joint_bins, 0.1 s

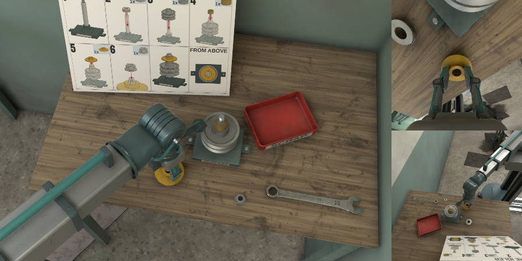R joints -55 83 102 102 0 -83 5, 429 539 39, 0 0 -100, 77 -64 1, 33. Torso joints 654. Base. Camera 548 203 1008, -7 42 -91, 99 17 0

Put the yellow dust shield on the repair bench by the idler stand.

128 127 128 128 128 129 128 73 128 128 128 128
